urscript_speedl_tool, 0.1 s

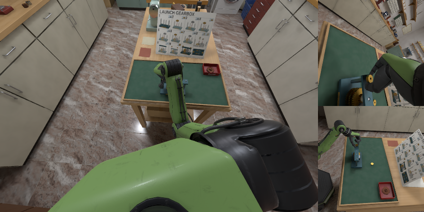R 25 511 450, 27 93 24, -69 1 72, 14, tips 15 26 125, 15 67 126, 6 44 73, -10 40 66. Base. Camera 639, 0 89 45, 100 0 0

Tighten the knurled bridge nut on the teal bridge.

speedl(in_tool([0.000, 0.000, 0.000, -0.16, -0.68, -0.79]), a=5)
rq_move(232)
set_thumb([0.000, 0.015, -0.007])
set_index([0.007, -0.016, -0.004])
set_middle([0.000, 0.000, 0.000])
set_ring([0.000, 0.000, 0.000])
set_base([0.000, 0.000, 0.00])
